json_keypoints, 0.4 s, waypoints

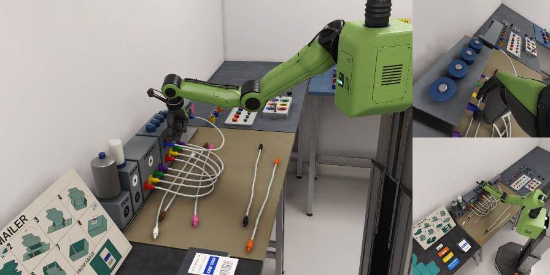R 598 -413 999, 25 27 -93, -47 -81 -36, 26, tips 15 26 124, 24 68 126, 6 68 125, -10 40 66. Base. Camera 690 1109 1720, -13 -89 -43, -98 17 -6
{"arm": {"points": [567.6, -445.3, 1110.0, 608.5, -394.0, 1006.9, 587.0, -431.2, 990.2], "thumb": [15.5, 26.4, 124.4], "index": [24.1, 67.6, 125.6], "middle": [6.2, 67.6, 125.1], "ring": [-9.7, 40.2, 66.2]}, "base": [0.0, 0.0, 0.000]}

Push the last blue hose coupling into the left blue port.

{"arm": {"points": [573.3, -441.9, 1090.4, 615.1, -389.7, 988.1, 593.6, -426.6, 970.9], "thumb": [15.1, 25.8, 124.1], "middle": [6.1, 67.9, 125.1], "ring": [-9.8, 40.2, 66.3]}}
